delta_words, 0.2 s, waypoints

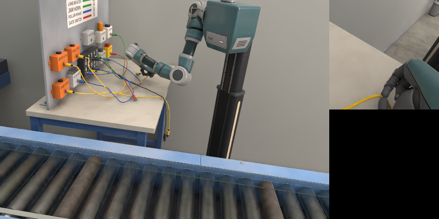R -47 605 1722, -4 92 40, 99 -1 13, 0, tips 18 37 107, 19 52 108, 6 45 63, -11 43 56, -22 42 51. Base. Camera 1486, 4 43 90, 100 -9 0

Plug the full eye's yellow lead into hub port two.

R right 20 up 18 away 18 ccw 1 open 1t501505497i502495497m500500500r500500500l501500500 B500500500
